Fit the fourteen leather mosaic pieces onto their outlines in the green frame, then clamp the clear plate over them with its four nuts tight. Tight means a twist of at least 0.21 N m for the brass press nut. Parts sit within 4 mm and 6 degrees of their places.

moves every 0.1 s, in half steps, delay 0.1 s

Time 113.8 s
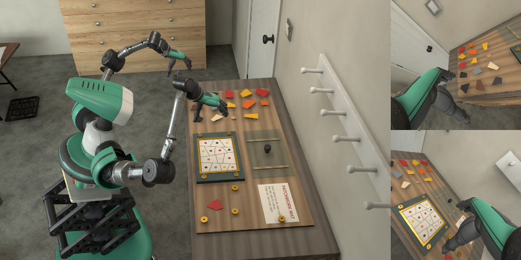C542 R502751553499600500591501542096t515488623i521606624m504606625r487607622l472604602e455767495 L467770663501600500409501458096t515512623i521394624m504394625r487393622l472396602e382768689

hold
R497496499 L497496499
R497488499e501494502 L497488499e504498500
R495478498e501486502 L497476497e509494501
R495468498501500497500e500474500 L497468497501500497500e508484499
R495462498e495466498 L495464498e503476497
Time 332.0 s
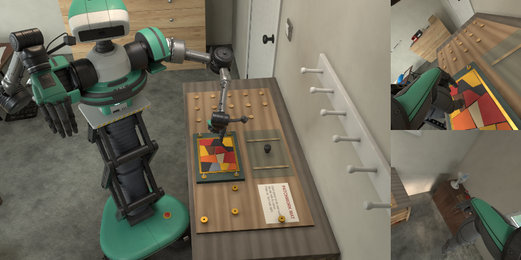C542 R405667455499600501555501417096t515488623i521606624m504606625r487607622l472604602e345682505 L515799577499600500507500400019t515477625i515429625m507457574r490459566l478461560e518734632

R499456498e499454503 L500456500e497454499
R500462500e496460500 L500462500e497458499
R500478500e492472497 L498476501e497466497
L500492500
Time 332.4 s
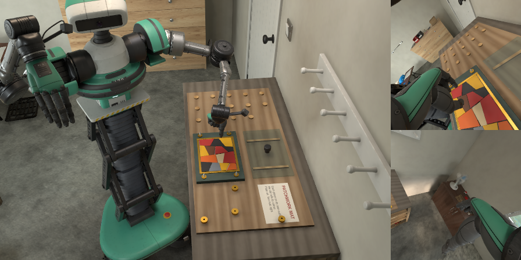C542 R405660455499600501555501417096t515488623i521606624m504606625r487607622l472604602e344673505 L515791577499600500507500400019t515477625i515429625m507457574r490459566l478461560e517725631

hold
hold
hold
hold
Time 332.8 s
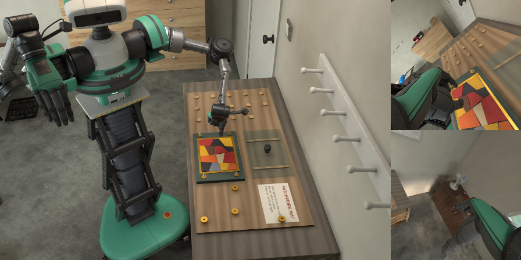C542 R405660454499600501555501416096t515488623i521606624m504606625r487607622l472604602e343674505 L515791577499600500507500400019t515477625i515429625m507457574r490459566l478461560e517725631

hold
L501498497499496496500
L506500487493486494500
L512502476488472492500e497510503
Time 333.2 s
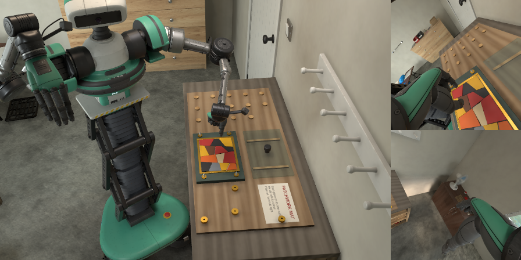C542 R405660455499600501555501416096t515488623i521606624m504606625r487607622l472604602e344673505 L515791576501600499509499400019t515477625i515429625m507457574r490459566l478461560e517725631

L522502468482458488500e495516504
L527504461477444486500e494518507
L537502457474430484500e493520505
L543502457473418485500e491524510
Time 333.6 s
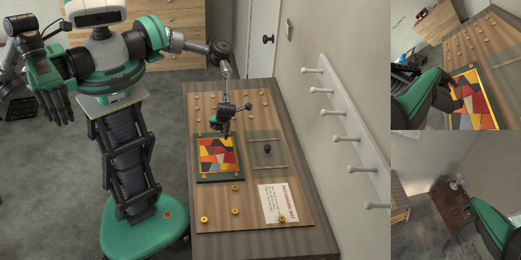C542 R405660454499600501555501416096t515488623i521606624m504606625r487607622l472604602e344673505 L520792568511599487541484410019t515477625i515429625m507457574r490459566l478461560e516729631

R500498500 L553502459471406488500e490526513
L559502465473396491500e489528515
L568502475475388497500e488528518
L574504485477382503500e487530520
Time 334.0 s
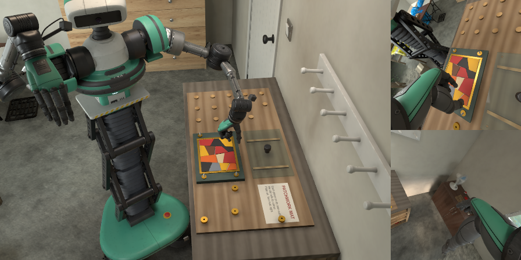C542 R405660454499600501555501416096t515488623i521606624m504606625r487607622l472604602e344673505 L534793560530594485590467471019t515477625i515429625m507457574r490459566l478461560e514735634

L581504498480380510500e484528524
L582508510483380516500e484528524
L582508523484382519500e483524528
L580512533487388520500e484522530
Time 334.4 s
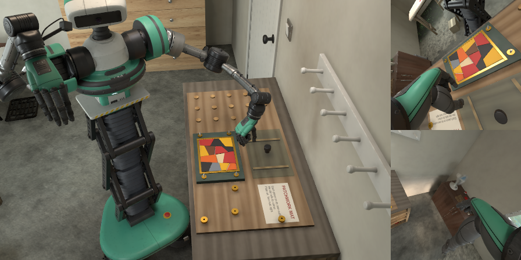C542 R405660454499600501555501416096t515488623i521606624m504606625r487607622l472604602e344673505 L548794561528596498587476543019t515477625i515429625m507457574r490459566l478461560e511740638

L575512541487398522500e483520528
L567512544487410522500e484518526
L558510543489424520500e486514523
L546510540491438516500e489512520
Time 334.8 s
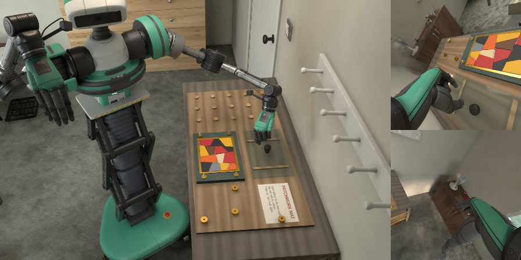C542 R405660454499600501555501416096t515488623i521606624m504606625r487607622l472604602e344673505 L562797569510600503540494591019t515477625i515429625m507457574r490459566l478461560e508744643

L534508532494454513500
L521504520495472509500
L510502509497488503500
hold
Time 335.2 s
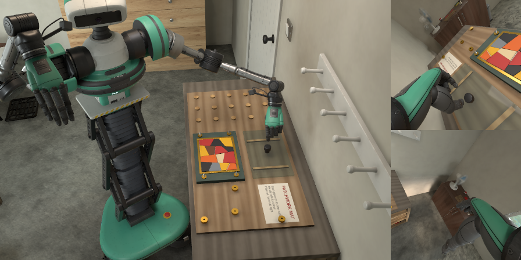C542 R405660454499600501555501416096t515488623i521606624m504606625r487607622l472604602e344673505 L569799575500600500512501599019t515477625i515429625m507457574r490459566l478461560e506745645

hold
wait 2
Li500499500
Lt500505501i501493501m499500507
Lt500517502i500481502m498492528
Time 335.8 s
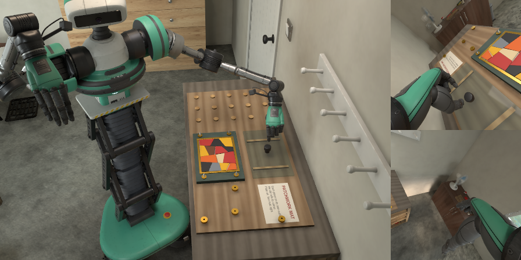C542 R405660454499600501555501416096t515488623i521606624m504606625r487607622l472604602e344673505 L569799575500600500512500599024t515480625i516424626m506457579r490459566l478461560e506745645

Lt500528500i503473500m497465546
Lt500528497i507475497m500443540
Lt500519496i506484496m501455521
Li505493498m503473503
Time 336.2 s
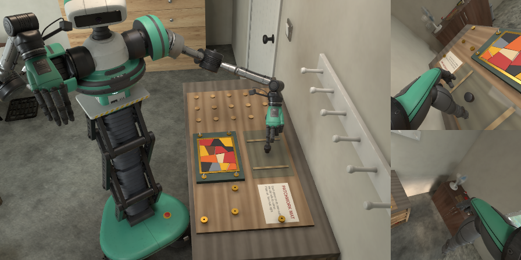C542 R405660454499600501555501416096t515488623i521606624m504606625r487607622l472604602e344673505 L569799574500600500512500599096t515510623i522396624m505404626r490459566l478461560e506745645

Lm501487500
hold
Lt500493501i500506501m500504500
L500506500t500487502i500512502m500512500
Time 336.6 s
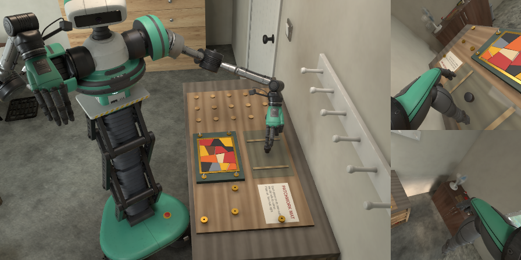C542 R405660454499600501555501416096t515488623i521606624m504606625r487607622l472604602e344673505 L569799574500600500512500599094t515508624i523399625m506399625r490459566l478461560e506745645

L500514500t500484501i500515501m500512500
L498530501t500487500i500512500m500512500
L499542503t500489500i500510500m500512500
L501544502500498500500t500488500i500511500m500512500
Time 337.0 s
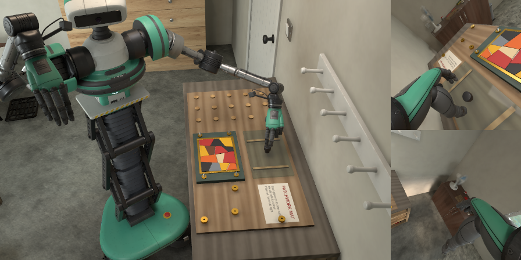C542 R405660454499600501555501416096t515488623i521606624m504606625r487607622l472604602e344673505 L568804575500600500513500599065t515493624i523413625m506413625r490459566l478461560e506747644

L501538502t500494500i500511500m500510500
L500528500t500496500i500504500m500505500
L500516500t500497500i500503500m500503500
L500506500t500497500
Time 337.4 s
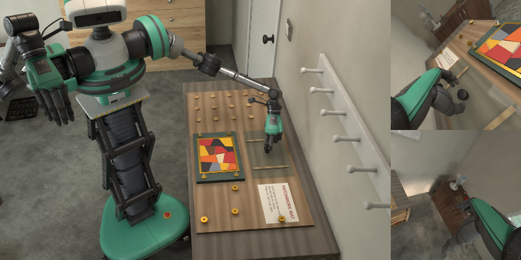C542 R405660454499600501555501416096t515488623i521606624m504606625r487607622l472604602e344673505 L569811575500600500512500599047t515485624i523423626m506423625r490459566l478461560e505748641

Lt501494499i500505499m500504499
Lt500499500i500501500m500501500
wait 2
L500506500
L501514502
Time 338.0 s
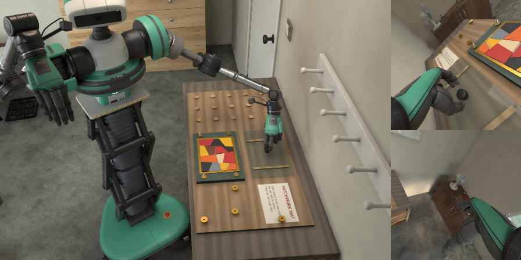C542 R405660454499600501555501416096t515488623i521606624m504606625r487607622l472604602e344673505 L569811575500600500512500599044t515483624i523424626m506424625r490459566l478461560e505748641

L500522500
L500524500
L500518500
L501512502
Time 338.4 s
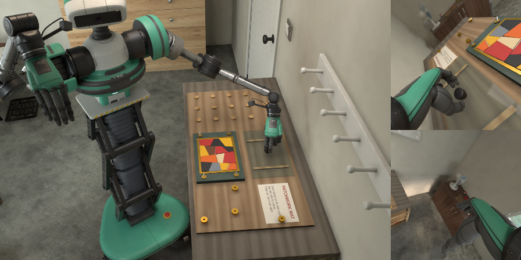C542 R405660454499600501555501416096t515488623i521606624m504606625r487607622l472604602e344673505 L569816575500600500512500599044t515483624i523424626m506424625r490459566l478461560e505749639

hold
hold
hold
hold
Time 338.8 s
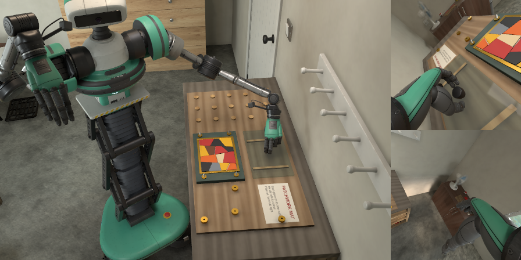C542 R405660454499600501555501416096t515488623i521606624m504606625r487607622l472604602e344673505 L569816575500600500512500599043t515483624i523425626m506425625r490459566l478461560e504750639

Lt500497500i500503500m500503500
Lt500495500i500505500m500505500
Li500505500m500505500
Lt500496500i500506500m500505500
Lt500496500i500506500m500505500
Lt500496500i500506500m500505500
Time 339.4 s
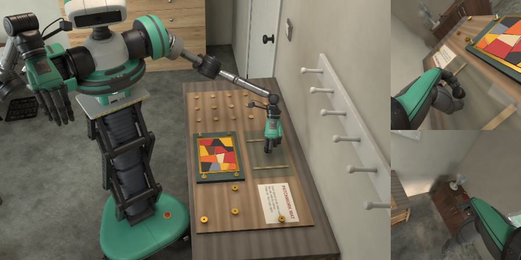C542 R405660454499600501555501416096t515488623i521606624m504606625r487607622l472604602e344673505 L569816575500600500512500599031t515477624i523432626m506431625r490459566l478461560e504750639

Lt500496500i500501500m500505500
Lt500495500m501500500
Lt501492498i500506498m500504498
Lt502476492i499514496m500512495r500500498l501499498
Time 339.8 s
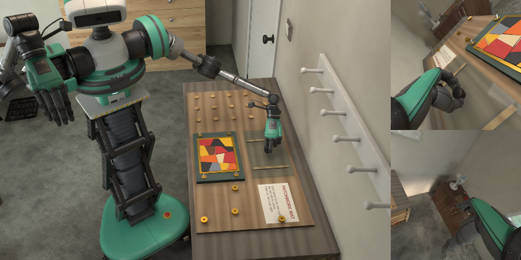C542 R405660454499600501555501416096t515488623i521606624m504606625r487607622l472604602e344673505 L569816575500600500512500599025t515474624i524434625m506433625r490459566l478461559e504750639

Lt504463484i497522493m499520491r500500497
Lt505460481i496523491m499521490l501499497
Lt505460481i496523491m499521490r500500497
Lr500500497l500500498
Ll500500498
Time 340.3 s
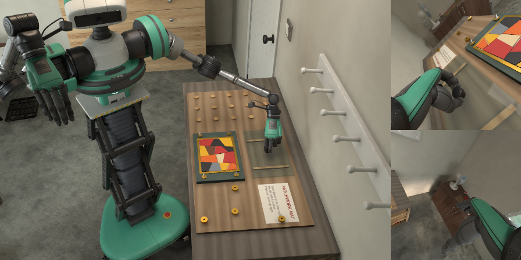C542 R405660454499600501555501416096t515488623i521606624m504606625r487607622l472604602e344673505 L569816575500600500512500599022t515472624i524435625m506435625r490459562l479460556e504750639

Lr500500497l500500498
hold
Lr500499497l500499498
L499492498
L499484498
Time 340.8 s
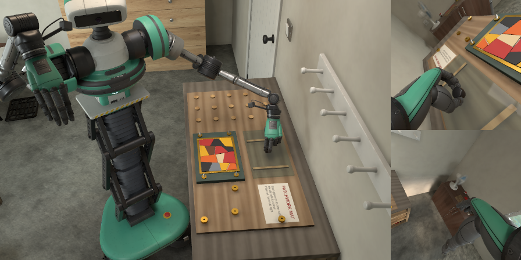C542 R405660454499600501555501416096t515488623i521606624m504606625r487607622l472604602e344673505 L569816575500600500512500599022t515472624i524435625m506435625r490459558l478459553e504750639

L500468500r500499498l500499498
L496454500
L476440499
L447440496
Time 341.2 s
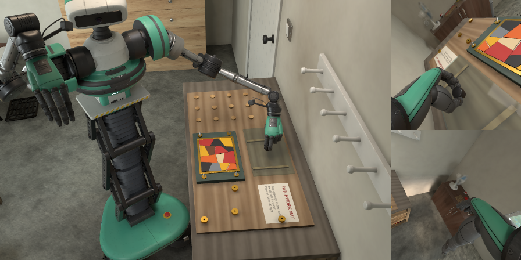C542 R405660454499600501555501416096t515488623i521606624m504606625r487607622l472604602e344673505 L567809575500600500512500599022t515472624i524435625m507435625r490458556l478458551e504749644

L416460495502502499500
L393484491
L384494490
L384494490498502501500
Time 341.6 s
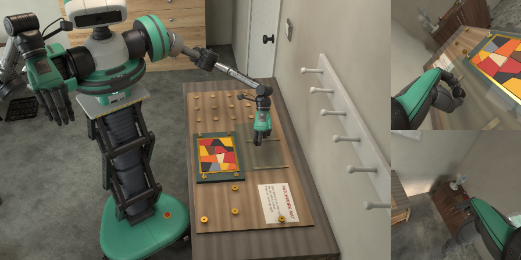C542 R405660454499600501555501416096t515488623i521606624m504606625r487607622l472604602e344673505 L547804574501600501512499599022t515472624i524435625m507435625r490458556l478458551e498749659

L384494490
L384496490
L390496490
L400496493501502502500
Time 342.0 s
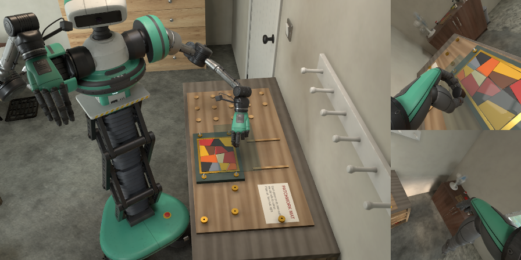C542 R405660454499600501555501416096t515488623i521606624m504606625r487607622l472604602e344673505 L524804572501600500513499599022t515472624i524435625m507435625r490458556l478458551e490749670

L424496494
L449498497
L471502497
L485504500498502501500
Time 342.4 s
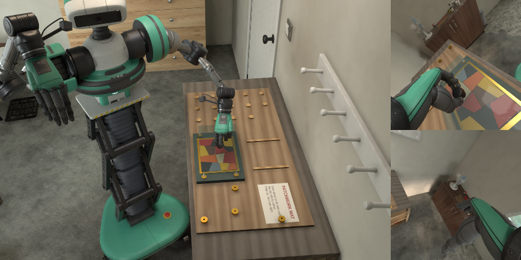C542 R405660454499600501555501416096t515488623i521606624m504606625r487607622l472604602e344673505 L512805572500600501513499599022t515472624i524435625m507435625r490458556l478458551e487750673

L496502500
hold
L500496500
hold
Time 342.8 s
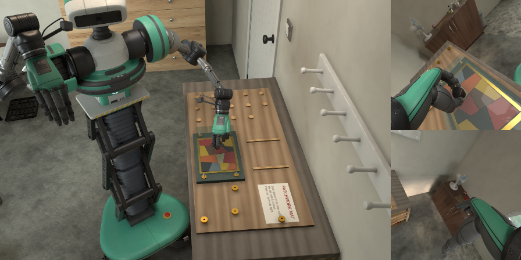C542 R405660454499600501555501416096t515488623i521606624m504606625r487607622l472604602e344673505 L512805572500600500514500599022t515472624i524435625m507435625r490458556l478458551e486750673

hold
hold
L500500500500498500500
L499506498
L497508499501498502500
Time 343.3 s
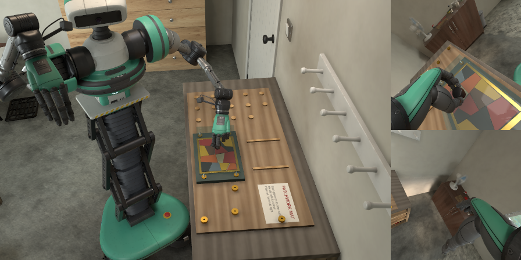C542 R405660454499600501555501416096t515488623i521606624m504606625r487607622l472604602e344673505 L512806571500600500513500599022t515472624i524435625m507435625r490458556l478458551e486751672

L497506499
hold
hold
hold
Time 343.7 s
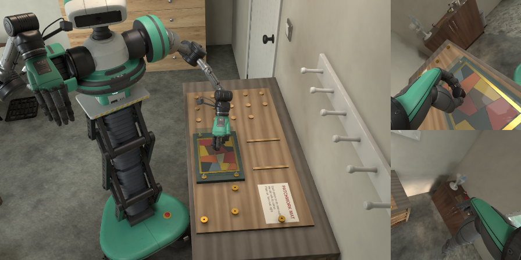C542 R405660454499600501555501416096t515488623i521606624m504606625r487607622l472604602e344673505 L512808571499600501513500599022t515472624i524435625m507435625r490458556l478458551e486751672

hold
hold
L500498500
L501502502497498499500
L499504503
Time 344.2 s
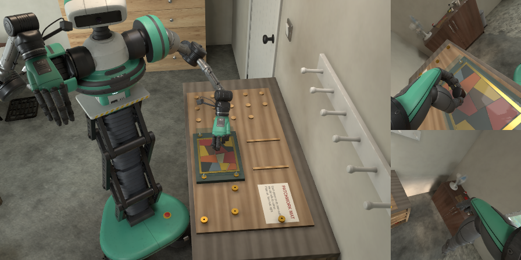C542 R405660454499600501555501416096t515488623i521606624m504606625r487607622l472604602e344673505 L512808571499600500512500599022t515472624i524435625m507435625r490458556l478458551e486751672

L498506501
L500506500
L500506500
L498506501
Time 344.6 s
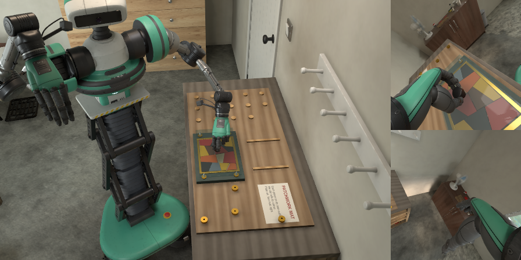C542 R405660454499600501555501416096t515488623i521606624m504606625r487607622l472604602e344673505 L512810572500600499512501599022t515472624i524435625m507435625r490458556l478458551e485752672

L498506501
L500506500
L500506500
L500506500
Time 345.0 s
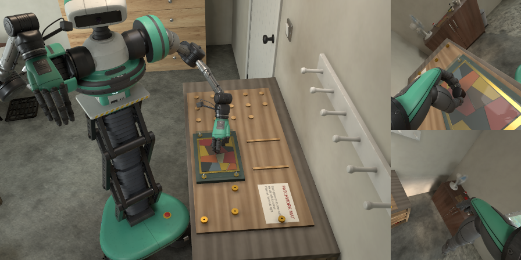C542 R405660454499600501555501416096t515488623i521606624m504606625r487607622l472604602e344673505 L512812571500600499512501599022t515472624i524435625m507435625r490458556l478458551e485753672

L500506500
L498506501
L498496501
hold
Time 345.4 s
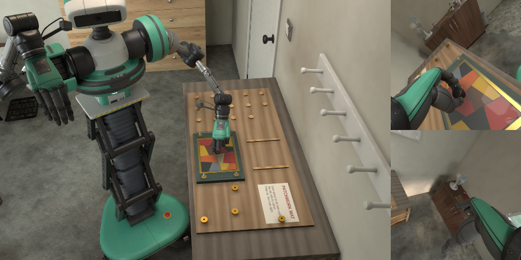C542 R405660455499600501555501416096t515488623i521606624m504606625r487607622l472604602e344673505 L511813572500600499512501599022t515472624i524435625m507435625r490458556l478458551e485753672

hold
hold
L500496500
hold
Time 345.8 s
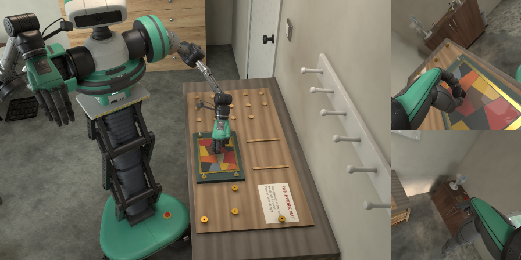C542 R405660454499600501555501416096t515488623i521606624m504606625r487607622l472604602e344673505 L512813571500600499512501599022t515472624i524435625m507435625r490458556l478458551e485753672

L500500500t502478493i498512497m499511496
Lt501500500i500501500m500501500
Lt500501500i500499500m500499500
Lt500501500i500499500m500498500
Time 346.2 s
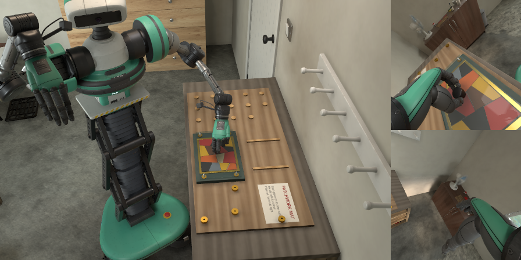C542 R405660454499600501555501416096t515488623i521606624m504606625r487607622l472604602e344673505 L512813571500600499512501599026t516475624i524434626m506433626r490458556l478458551e485753672

Lt500501500i500498500m500498500
Lt500502500i500498500m500498500
Lt500504499i499495499m500496499r500500503l500501503
Lt500503500i499497500m500497500r500501504
Lt500501500i500498500m500499500r500502507l501502506
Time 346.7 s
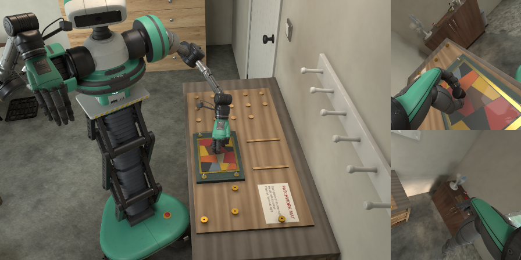C542 R405660454499600501555501416096t515488623i521606624m504606625r487607622l472604602e344673505 L512813571500600499512501599034t515478624i523429625m506429625r490458559l478459553e485753672

Lt500499500l500501503
Lr500500504l500500503
Lr500500502l500500502
Lr500500502
Lr500500502
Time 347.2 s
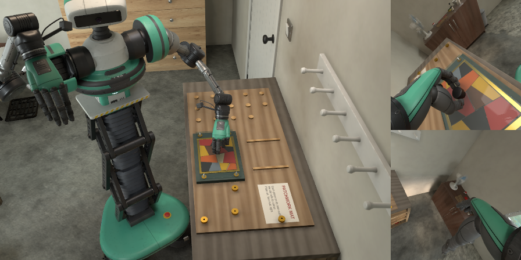C542 R405660454499600501555501416096t515488623i521606624m504606625r487607622l472604602e344673505 L512813571500600499512501599034t515478624i524429626m506429625r490460565l478460558e485753672

Ll501500501
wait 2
L500490500m500499500l500501501
L500480500
L503466492500494500500
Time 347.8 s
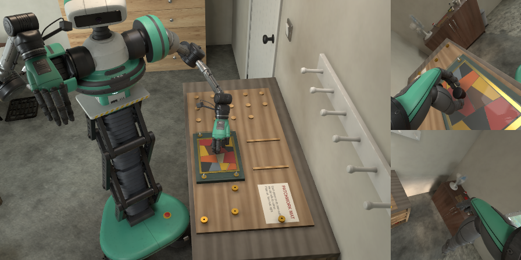C542 R405660454499600501555501416096t515488623i521606624m504606625r487607622l472604602e344673505 L512810571500600499512501599034t515478624i524429626m506429625r490460566l479461560e485752672

L506460478500484500500
L519468449502464499500
L528486420502444499500
L536496402500432500500e488568406
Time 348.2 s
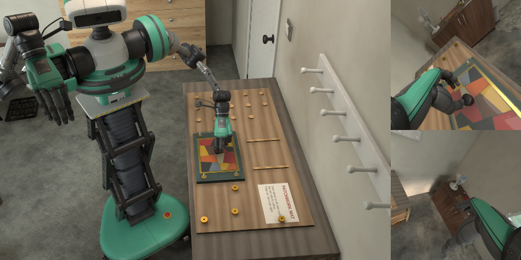C542 R405660455499600501555501416096t515488623i521606624m504606625r487607622l472604602e344673505 L516805559500600500483500598034t515478624i524429626m506428625r490460566l479461560e486756665

L537500394499428498500e476574387
L537500393499426498500
L535500393499426498500
L535498393499426498500
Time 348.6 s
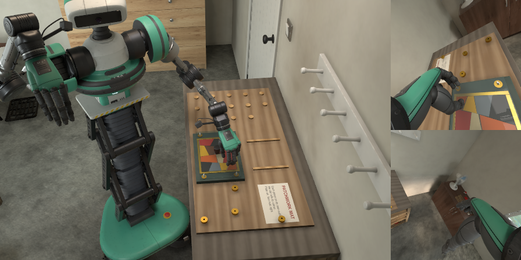C542 R405660454499600501555501416096t515488623i521606624m504606625r487607622l472604602e344673505 L523805538499600500436499577034t515478624i524429626m506428625r490460566l479461560e481769640

L534504398501428497500
L526530419500444496500
L515556447501462497500
L507562475499482498500
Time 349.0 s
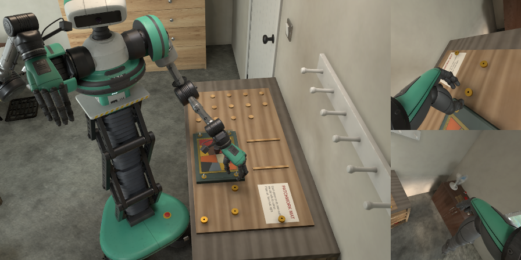C542 R405660454499600501555501416096t515488623i521606624m504606625r487607622l472604602e344673505 L528812522499600500413499550034t515478624i524429626m506428625r490460566l479461560e476771616

L503548492499494498500
L499534503
L499520503500500500500
L498510501
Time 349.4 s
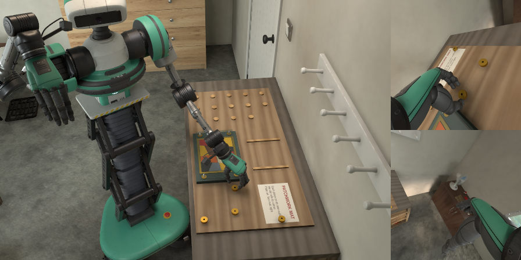C542 R405660455499600501555501416096t515488623i521606624m504606625r487607622l472604602e344673505 L528818522500600500413500549034t515478624i524429626m506428625r490460566l479461560e475771615

hold
L500502500
hold
hold
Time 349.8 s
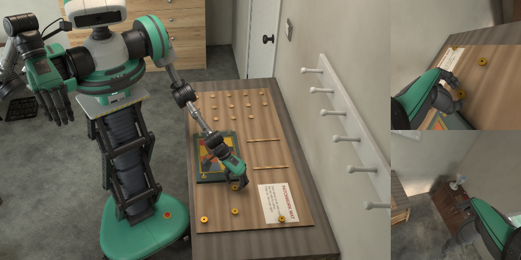C542 R405660454499600501555501416096t515488623i521606624m504606625r487607622l472604602e344673505 L528819522500600500413500549034t515478624i524429626m506428625r490460566l479461560e475771615

hold
L503506501
L503512501
L503520501
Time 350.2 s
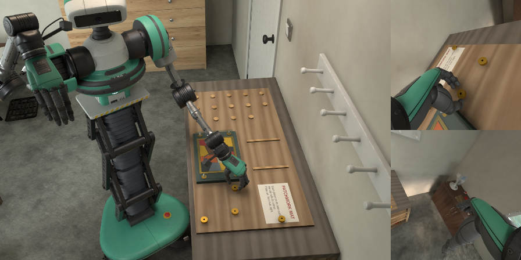C542 R405660454499600501555501416096t515488623i521606624m504606625r487607622l472604602e344673505 L528820522500600500413500549034t515478624i524429626m506428625r490460566l479461560e475771615

L500522500
L500518500
L500512500
hold
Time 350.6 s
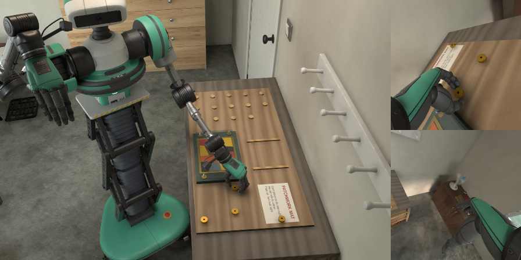C542 R405660454499600501555501416096t515488623i521606624m504606625r487607622l472604602e344673505 L528824522500600500413500549034t515478624i524429626m506428625r490460566l479461560e474771614

hold
hold
Lt500496501i500506500m500505500
hold
Lt500496500i500506500m500505500
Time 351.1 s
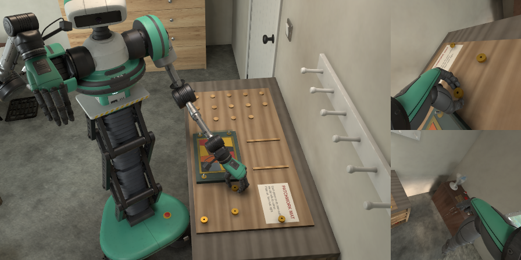C542 R405660454499600501555501416096t515488623i521606624m504606625r487607622l472604602e344673505 L528824522500600500413500549027t515475625i524433626m506432625r490460566l479461560e474771614

Lt500494500i500506500m500505500
Lt499494500i500506500m500505500
Lt499500500i500501500m500505500
Lt500496499i499504499m500501500
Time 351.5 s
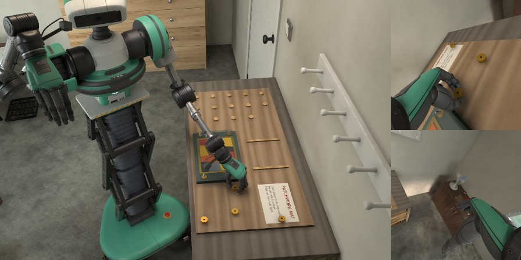C542 R405660454499600501555501416096t515488623i521606624m504606625r487607622l472604602e344673505 L528824522500600500413500549022t514474625i524436626m506437626r490460566l479461560e474771614

Lt502490497i499506498m500503498r500500499l500500499
Lt502484496i499508498m500504498r500500497l501500497
Lt502482495i498510497m500507497
Lr500500497l501499497
